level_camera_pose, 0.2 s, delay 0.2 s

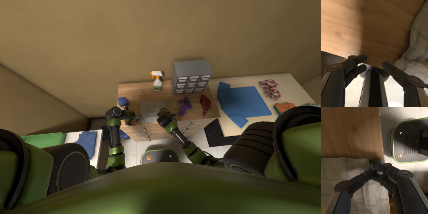R 23 830 313, -1 100 7, 3 7 -100, 0, tips 0 -5 142, 12 5 144, -12 -1 144. L -216 822 287, 1 100 1, 94 -1 35, 31, tips 0 24 145, 12 -23 147, -12 -23 146. Base. Camera 1015, 0 89 46, 100 0 0
R506707328499600507503507400000t500500500i500500500m500500500 L446705322501600501594499535031t500500500i500500500m500500500 B500500500

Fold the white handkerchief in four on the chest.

Rt500513493i500490495m500489494 L443701320507600503591492540031i500499500
